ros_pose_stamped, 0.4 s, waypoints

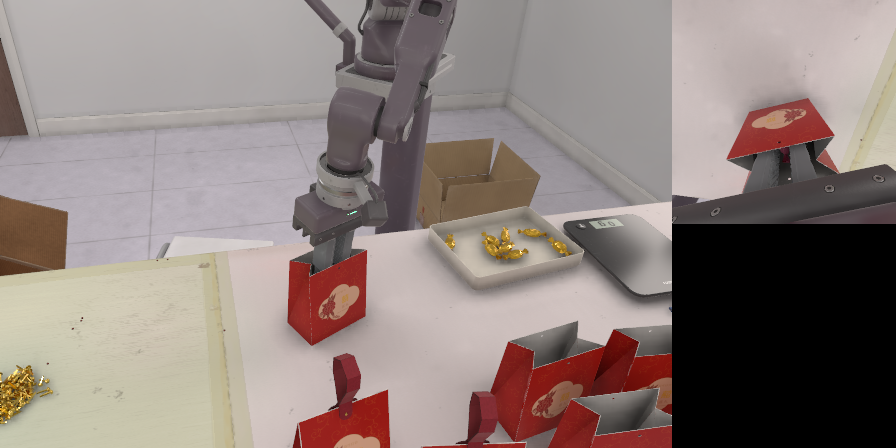R 561 153 85, -4 -12 -99, 94 -33 0, 15. Camera 1095 471 581, -72 -42 -55, -52 85 3
pose: {position: {x: 0.5609, y: 0.1527, z: 0.0853}, orientation: {x: 0.815, y: 0.576, z: -0.053, w: 0.038}}
gripper: {position: 0.0149}

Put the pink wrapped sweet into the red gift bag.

pose: {position: {x: 0.5606, y: 0.1518, z: 0.0543}, orientation: {x: 0.816, y: 0.576, z: -0.031, w: 0.021}}
gripper: {position: 0.0126}
